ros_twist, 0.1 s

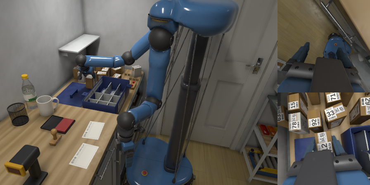R 612 -117 927, 3 -59 -81, -100 -5 0, 55. L 160 510 880, 0 0 -100, 56 -83 0, 94. Base. Camera 11 1117 1639, 14 -83 -53, -98 -21 6

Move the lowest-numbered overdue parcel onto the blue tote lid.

right_twist: {linear: {x: -0.003, y: 0.004, z: -0.024}, angular: {x: 0.00, y: 0.00, z: 0.00}}
right_gripper: {position: 0.052}
left_twist: {linear: {x: 0.000, y: 0.000, z: 0.000}, angular: {x: 0.00, y: 0.00, z: 0.00}}
left_gripper: {position: 0.094}
cmd_vel: {linear: {x: 0.000, y: 0.000}, angular: {z: 0.00}}
